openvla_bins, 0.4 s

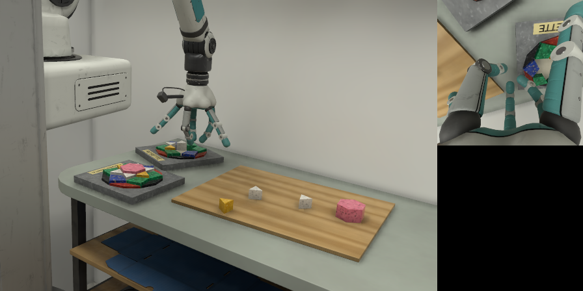R -66 -20 1239, -6 96 28, 43 -23 87, 28, tips 0 -22 146, 110 -35 132, 13 18 147, -13 18 147, -112 -36 130. Base. Camera 416, 7 -96 -27

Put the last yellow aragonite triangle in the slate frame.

149 148 60 124 172 142 44 128 128 128 128 128 128 128 128 128 128 128 128 128 128 128 128 128 128
